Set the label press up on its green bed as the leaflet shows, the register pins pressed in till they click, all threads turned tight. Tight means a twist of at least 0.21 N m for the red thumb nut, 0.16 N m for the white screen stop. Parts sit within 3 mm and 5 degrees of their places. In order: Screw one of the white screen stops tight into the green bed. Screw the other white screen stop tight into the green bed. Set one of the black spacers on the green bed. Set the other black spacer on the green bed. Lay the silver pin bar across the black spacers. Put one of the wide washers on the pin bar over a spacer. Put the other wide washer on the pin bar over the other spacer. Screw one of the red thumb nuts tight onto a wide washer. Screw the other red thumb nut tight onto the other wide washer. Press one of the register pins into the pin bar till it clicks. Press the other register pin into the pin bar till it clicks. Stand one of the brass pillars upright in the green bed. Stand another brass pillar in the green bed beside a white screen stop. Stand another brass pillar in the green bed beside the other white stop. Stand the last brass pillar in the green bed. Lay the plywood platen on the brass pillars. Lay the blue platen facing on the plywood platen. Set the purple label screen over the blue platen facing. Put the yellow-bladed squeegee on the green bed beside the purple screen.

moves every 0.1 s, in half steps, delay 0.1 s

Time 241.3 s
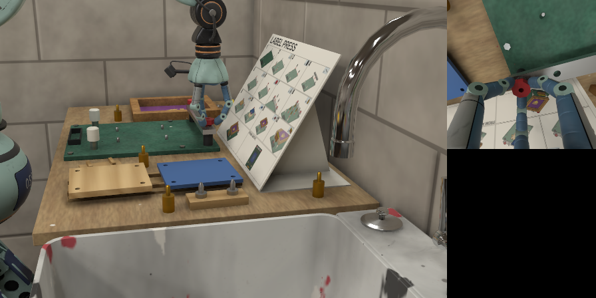C518 R490581556500600500573500568025t500479646i518510646m483511646e425463539

R499500498500620500500
R500498500500620500500
R500498500500620500500
R500500500500618500500
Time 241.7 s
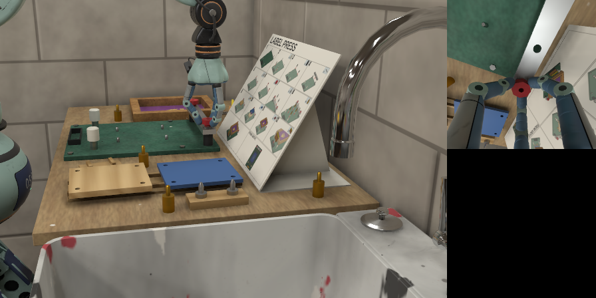C518 R490581556500600500600500495025t500479646i518510646m483511646e425463539

R498498501500618500500
R498498501500618500500
R500500500499618498500
R500498500499618498500
